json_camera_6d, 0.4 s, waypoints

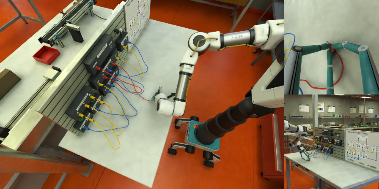R 119 -10 1025, 0 -28 96, -3 96 28, 8, tips 0 -13 200, 8 1 196, -9 -1 196. Base. Camera 899, 2 -49 -87
{"arm": {"position": [0.119, -0.010, 1.025], "rotation": [1.000, 0.026, 0.005, -0.026, 0.960, 0.279], "gripper": 0.008, "thumb": [0.000, -0.013, 0.200], "index": [0.008, 0.001, 0.196], "middle": [-0.009, -0.001, 0.196]}, "base": [0.000, 0.000, 0.000]}

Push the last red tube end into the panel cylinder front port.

{"arm": {"position": [0.120, -0.016, 1.010], "rotation": [1.000, 0.026, 0.006, -0.026, 0.960, 0.279], "gripper": 0.008, "thumb": [0.000, -0.008, 0.199], "index": [-0.010, -0.004, 0.188], "middle": [0.011, -0.004, 0.188]}, "base": [0.000, 0.000, 0.000]}
